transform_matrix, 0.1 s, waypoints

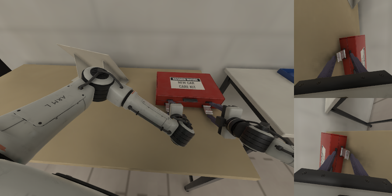R 597 -207 48, 83 18 -53, -52 -11 -85, 60. L 551 9 48, 83 17 -53, 52 11 85, 60. Base. Head 16 45. Camera 148 23 503, 68 20 -70, 28 -96 0
right matrix: 0.212 -0.517 0.830 0.597 -0.977 -0.112 0.180 -0.207 0.000 -0.849 -0.529 0.048; gripper: 0.060
left matrix: -0.204 0.518 0.831 0.551 0.979 0.111 0.172 0.009 -0.003 0.848 -0.529 0.048; gripper: 0.060
base: 0.000 0.000 0.000
head: 0.285 0.778

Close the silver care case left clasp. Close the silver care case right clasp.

right matrix: 0.207 -0.524 0.826 0.610 -0.978 -0.113 0.174 -0.205 0.002 -0.844 -0.536 0.057
left matrix: -0.207 0.525 0.826 0.564 0.978 0.112 0.174 0.011 -0.001 0.844 -0.537 0.058
head: 0.280 0.778
